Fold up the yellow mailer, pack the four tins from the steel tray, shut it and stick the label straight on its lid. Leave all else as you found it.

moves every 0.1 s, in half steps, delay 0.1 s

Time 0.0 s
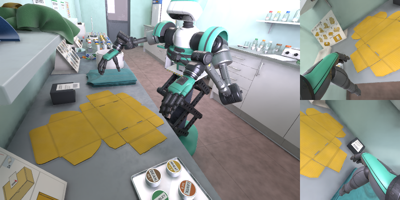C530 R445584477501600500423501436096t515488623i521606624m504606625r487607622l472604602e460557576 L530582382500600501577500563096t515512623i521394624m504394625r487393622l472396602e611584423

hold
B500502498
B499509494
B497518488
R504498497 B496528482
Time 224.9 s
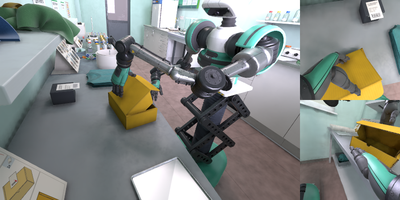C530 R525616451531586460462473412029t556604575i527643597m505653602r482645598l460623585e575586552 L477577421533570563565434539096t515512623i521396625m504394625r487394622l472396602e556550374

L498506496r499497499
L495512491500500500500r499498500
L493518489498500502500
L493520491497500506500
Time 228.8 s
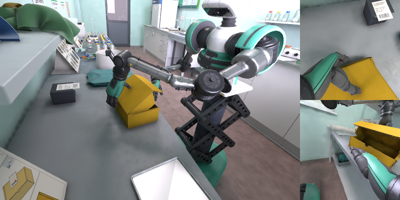C530 R525616451531586460462473412029t556604575i527643597m505653602r482645598l460623585e575586552 L470590416527574561569441542096t516509623i521396625m504394625r488393621l472396602e557554375

hold
hold
hold
hold
hold
hold
hold
hold
hold
hold
hold
Lt498498500
hold
hold
hold
Lt497499500
hold
hold
hold
hold
hold
hold
hold
hold
hold
hold
hold
hold
hold
hold
hold
hold
hold
Lt498499500
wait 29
R500498502500498502500
R501496510495492507500
R502492520492484513500
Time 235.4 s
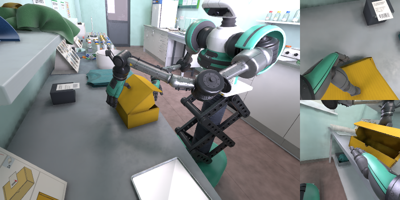C530 R525616451531586460463472411029t556604575i527643597m505653602r482645598l460623585e575586552 L470590416527574561569441542096t515509622i521396625m504394625r488393621l472396602e556554375

R503488527490480517500 L502500502
R503482529488478519500
R503478525488478519500 L504500502t499499500
R504472521488480519500 L504500502500502500500
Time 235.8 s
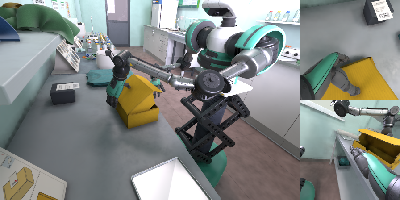C530 R525613457526587457480461410029t556604575i527643597m505653602r482645598l460623585e575584556 L471590416527574561569441542096t515509622i521396625m504394625r488393621l472396602e557554375

R501454512488482519500
R502438504488482517500 L502500502
R498432498491486511500 L502500502
R495434493493492507500
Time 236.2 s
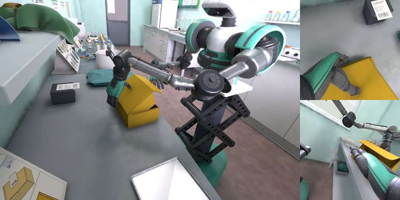C530 R525603459521586453497452412029t556604575i527643597m505653602r482645598l460623585e574582558 L471590417528574561569440541096t515508622i521396625m504394625r488393621l472396602e557554375

R478442483 L504500502
R463452475
R453468470 L502500502498502502500t500500501
R457482473 L502502502
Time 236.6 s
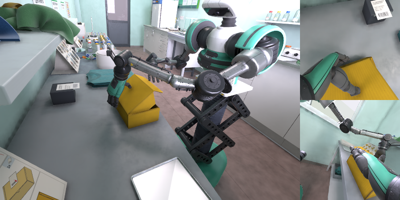C530 R520592455520585451500450413029t556604575i527643597m505653602r482645598l461623585e567582556 L472590417528574561569440541096t515508622i521396625m504394625r488393621l472396602e557554375

R472494483
R489502493 L504500502500500500500t500499500
R494518497500502498500 L504498502
R495532495
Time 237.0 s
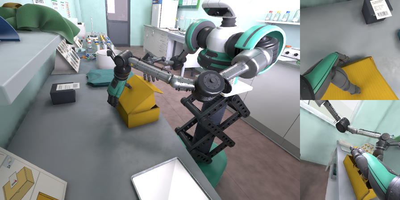C530 R515591452520585451500450413029t556604575i527643597m505653602r482645598l461623585e560583552 L472590417528575560569441541096t515507623i521396625m504394625r488393621l472396602e557554375

R495532495502502498500l498499501 L502500502
R498522498504502497500 L500500502500502500500t500503500
Rl498498502 L502500502t500504500
R502502498502504496500 Lt500504500
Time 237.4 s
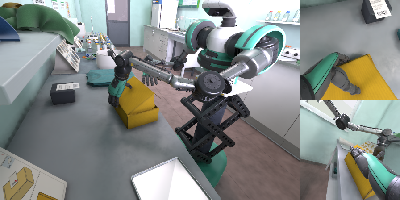C530 R514596451521585452498451413029t556604575i527643597m505653602r482645598l461624584e561584551 L472591418529575560570441540096t515510623i521396625m504394625r488393621l472396602e557555375

R505498495509512489500l498497502
R505498493514518482500l498498502 L502500500
R505496491517520480500l498498502
R505496489515518480500 L504500502
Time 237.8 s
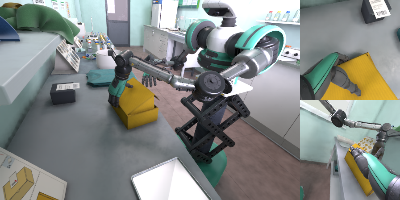C530 R515596450524586456487457410029t556604575i527643597m505653602r482645598l461623585e561584552 L473590418529575560570441540096t515513623i521396625m504393625r488392621l472396602e557555375

R503496488514518482500 Lr500502501
R501496488512516483500 Lm500502501
R497496488510514485500l496499501 L502500502r500503501
R493496487508512487500 Lr500504501
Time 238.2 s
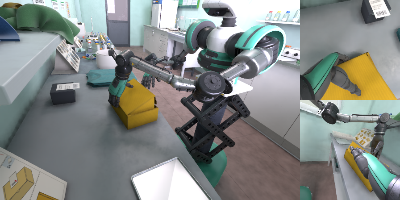C530 R516595448529587460473468409029t556604575i527643597m505653602r483645598l462622586e559583552 L473590418529575560570441540096t515512623i521395625m504392625r488391621l472396602e557555375

R493498491l495500500 Li500498499m500503501
Rl496500499 L502502502502502498500m500504501r500505502
Rr496500499l497500499 Lr500505502
Rl497499500 Li500497499m501505501r500506502
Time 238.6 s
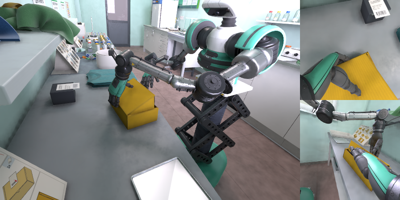C530 R516595447530587461468471410029t556604575i527643597m505653602r485644598l460621587e557583551 L473590418529575560570441540096t515512623i521396625m504392625r488391621l472396602e557555375

Rr495501499l497502498 L503502504500500500500
R498508500l497502497 L505502507498500504500
R500516502r494500500 L507504507495500507500i500499500m500505501r500506501e510504485
R504520502l499498502 L507506507495500511500i500501500
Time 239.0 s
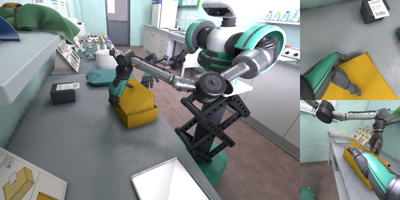C530 R516596447530587461468471410029t556604575i527643597m505653602r484645597l459622586e558583551 L473591418527577558572444541096t515512623i521393624m504392625r488392621l472396602e558555374

R504520502l499502497 L509506507494500513500m500505501r499506501
R506520503l501503496 L509506507492500513500
R504520502r495501499l501503497 L511506507492500513500
R504518502l501502497 L509506505492500513500r500505502
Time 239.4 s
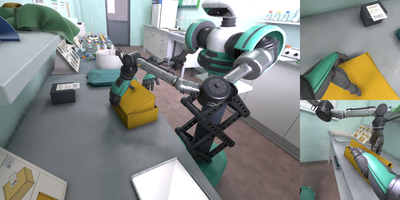C530 R517600447531587461468471410029t556604575i527643597m505653602r483644598l459621587e560584552 L474592419520582554577453543096t515513623i521394624m504394626r487393621l472396602e561557370

R504514502l501500499 L509506505495500511500t499499500
R513506508r495501498 L507506505495500509500
R522496515l501500500 L507506505495500509500m500504500
R523488525r496502497l500503496 L507508507492500513500
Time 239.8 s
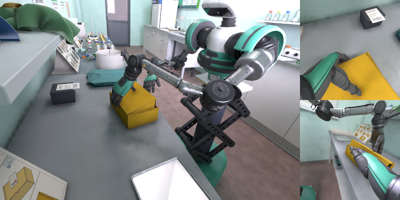C530 R519602449531587461468471410029t556604575i527643597m505653602r481643599l461620589e562584553 L475593419513585550580461545096t516513623i521394624m504395626r487395622l472396602e564559368

R516484532r499502498 L507510505490500517500m500502500r500502500
R504486537500500498500r503500500l499503496 L509510505490500519500t498497501
R496490534r504499501 L507512505490500519500t498496501m499500500r500500499
R495496522 L506508503m499499500
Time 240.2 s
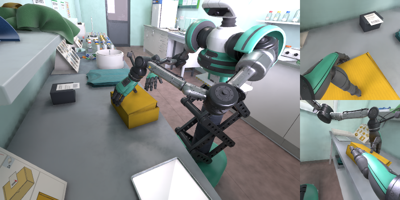C530 R521599455531587461467471410029t556604575i527643597m505653602r480645597l461620588e565580558 L476595420503589545584474547096t516514622i521394624m504397626r487396622l472396602e567561366

L502504500497498506500r500499500
Lt499497501m500499500r500498500
Lm500498500r500498500
Lt499496501
L502504500498500502500r500499500
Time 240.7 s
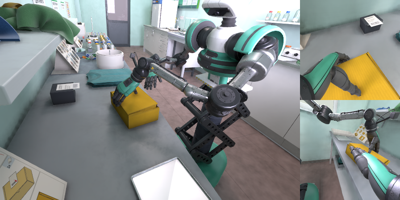C530 R521599457531587461467472410029t556604575i527643597m505653602r482644597l461620588e566579560 L476595420499590543585478548096t515513623i521394624m503395626r487394622l472396602e569563365

L502506500495500505500t499495501m501500500
L502508500493500509500
L502506500493500511500
L502506500495500509500t499496500
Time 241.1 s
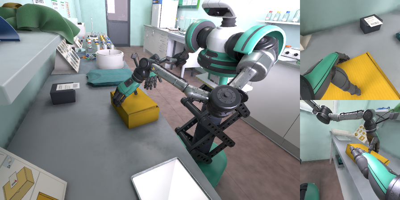C530 R521599457531587461467472410029t556604575i527643597m505653602r482644597l461620588e566579560 L477596420496591541585482549096t515511623i521394624m504394626r487393622l472396602e570563365

L502506500495500509500t499497500
L502506502495500509500
L502506502495500509500
L502506502495500507500
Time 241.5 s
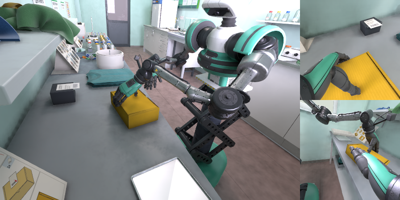C530 R521599457531587461467472410029t556604575i527643597m505653602r482644597l461620588e566579560 L477597420490592538586489549096t515510623i521394624m504394626r487393622l472396602e571564364

L504510502495500507500
L504512502495500507500
hold
L498500502500500498500
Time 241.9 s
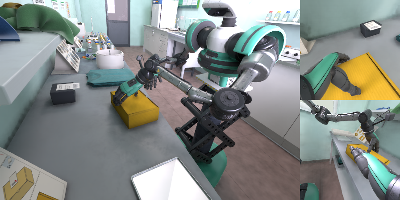C530 R521599457531587461467472410029t556604575i527643597m505653602r482644597l461620588e566579560 L477596420486592536587494549096t516510623i521394624m504394626r487393622l472396602e572565363

hold
Lt497498500
Lt500502500
hold
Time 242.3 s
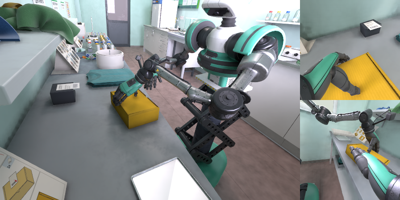C530 R521599457532587461467472410029t556604575i527643597m505653602r482644597l461620588e566579560 L476596420488592536587492549096t514509623i521394624m504394626r487393622l472396602e572565364

hold
Lt500499500
hold
Lt500498501
Lt501497501
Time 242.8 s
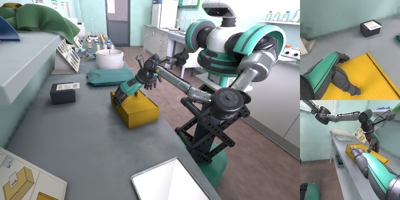C530 R521599457531587461467472410029t556604575i527643597m505653602r482644597l461620588e566579560 L477596420487592536587493549096t515510623i521394624m504394626r487393622l472396602e572565364

hold
hold
hold
Lt500499500
hold
hold
hold
hold
hold
hold
Lt499499500
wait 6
Rt512490505i499495506m500497503r500498503
Rt523464522i498483517m500486513r501472519l500492506
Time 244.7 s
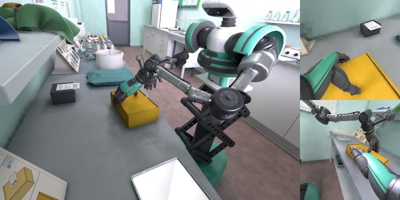C530 R521599457531587461467472410029t556604575i527643597m505653602r482644597l461620588e566579560 L477596420487592536587493549096t516509623i521394624m504394626r487393622l472396602e572565364

Rt511435539i498474522m501473519r505422516l506456516
Rt474415543i498474518m502461518r507404476l515426494
Rt444421527m501471511r506434449l516434464
Rt449449508i499488505m500483503r503477460l519473456 L500502500500500500500
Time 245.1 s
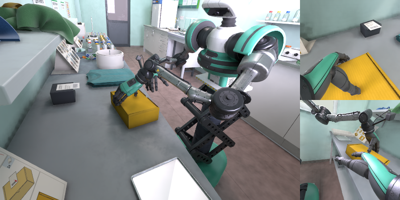C530 R521599457531587461467472410066t568539615i525618619m506624622r487562610l460566604e566579560 L477596420487592536587493549096t516509623i521394624m504394626r487393622l472396602e572565364

Rt474475498m500494501l507496479
Rt490491497l500500493
Rt495497499r500501495l501501497
R496498502498500502500t496506501i500492502m500496500l500500498 L500494498
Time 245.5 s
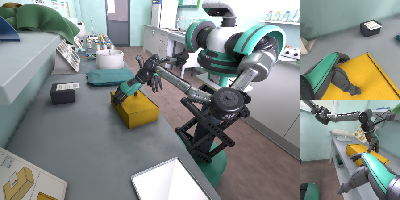C530 R521599457531587461467472410096t519489623i524606624m506607625r490539570l479539562e566579560 L477596420487592536587493549096t516509623i521394624m504394626r487393622l472396602e572565364

R483494510493496509500t498513502i500486502m500491500l500500499 L501472488498506500500
R468488518486492514500t499515501i500485501m500489500 L505450474494512499500t499501501
R459484523483492520500t499511500i500489500m500488500 L513444461490520497500t500503500
R455484525481492522500t500509500i500490500m500488500 L520450452489524495500t500503500
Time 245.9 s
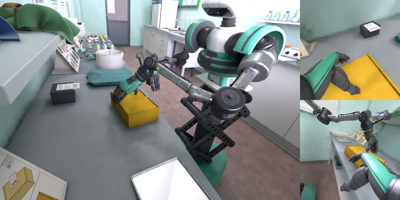C530 R517598459528586458471466411079t515500625i524592626m506598625r490540566l479539560e566579560 L477592418489593535589493546096t515509623i521394624m504394626r487393622l472396602e572563362

R449484526481492524500t500511500i500489500m500488500 L525460447489528495500
R443480525479492524500t500512500i500489500m500488500 L529466445489530495500
R436478527479492524500t500509500i500496500m500488500 L529472443487530494500
R428476528479494526500t500502500i500496500m500495500 L529474441487530494500
